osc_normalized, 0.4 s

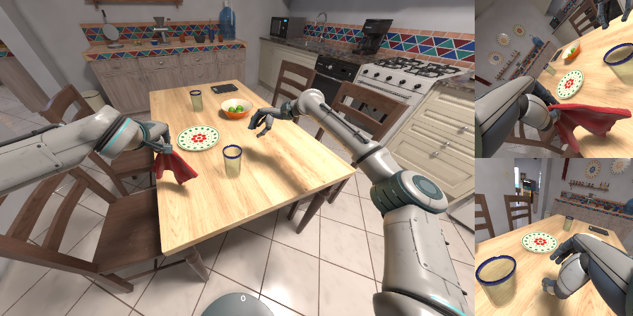R 679 -95 174, -12 49 -86, 85 50 17, 39, tips 15 21 122, 21 75 123, 4 75 123, -13 76 120, -28 77 107. L 521 209 220, 25 12 -96, -97 9 -24, 0, tips 15 -44 120, 22 -57 122, 4 -57 122, -13 -52 119, -28 -55 107. Camera 133 -3 539, 73 -3 -69, -4 -100 0

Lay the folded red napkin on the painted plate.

[0.000, 0.000, 0.000, 0.000, 0.000, 0.000, 0.15, 0.000, 0.000, 0.000, 0.000, 0.000, 0.000, 0.000, 0.000, 0.000, 0.000, 0.000, 0.000, 0.000, 0.000, 0.000, 0.130, 0.002, -0.150, 0.000, -0.013, -0.001, 1.00, 0.000, 0.000, 0.000, 0.000, 0.000, 0.000, 0.000, 0.000, 0.000, 0.000, 0.000, 0.000, 0.000, 0.000, 0.000]
